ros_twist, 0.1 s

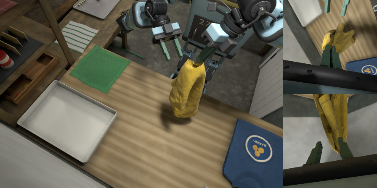R 483 -107 430, 63 72 -30, -75 66 0, 42. L 518 -11 511, 27 -26 -93, -68 62 -38, 3. Base. Camera 961 -24 991, -43 -18 -89, -47 88 4

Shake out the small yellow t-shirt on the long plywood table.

right_twist: {linear: {x: 0.000, y: 0.000, z: 0.000}, angular: {x: 0.00, y: 0.00, z: 0.00}}
right_gripper: {position: 0.042}
left_twist: {linear: {x: 0.000, y: 0.000, z: 0.000}, angular: {x: 0.00, y: 0.00, z: 0.00}}
left_gripper: {position: 0.000}
cmd_vel: {linear: {x: 0.000, y: 0.000}, angular: {z: 0.00}}
